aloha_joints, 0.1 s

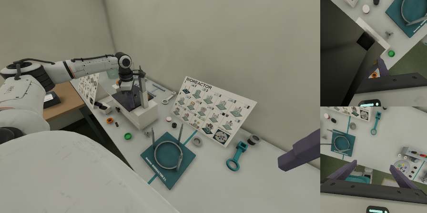R joints 133 43 -98 116 127 -96 72, 335 -162 1160, 0 0 -100, 0 -100 0, 128. L joints 88 76 -90 91 90 -88 -35, 440 477 941, 0 0 -100, -77 -64 0, 27. Torso joints 391. Base. Head 36 42. Camera 137 49 1367, 60 44 -67, 59 -81 0
[1.535, 1.321, -1.579, 1.586, 1.563, -1.531, -0.611, 0.21, 2.314, 0.756, -1.716, 2.016, 2.215, -1.677, 1.255, 1.00, 0.391, 0.000, 0.000, 0.000, 0.630, 0.734]

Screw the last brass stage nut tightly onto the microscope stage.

[1.515, 1.319, -1.555, 1.579, 1.557, -1.536, -1.065, 0.16, 2.314, 0.754, -1.716, 2.015, 2.214, -1.676, 1.256, 1.00, 0.391, 0.000, 0.000, 0.000, 0.629, 0.734]
